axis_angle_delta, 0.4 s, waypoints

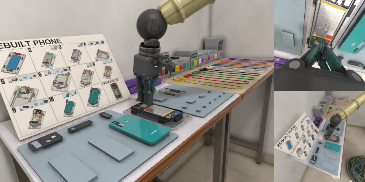R 768 -126 930, 19 -1 -98, 3 100 0, 0. Camera 370 319 1140, 67 -69 -29, -73 -68 -7

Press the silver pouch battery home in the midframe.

position: -5.5 0.3 0.0; rotation: 0.06 1.00 0.00 10.5
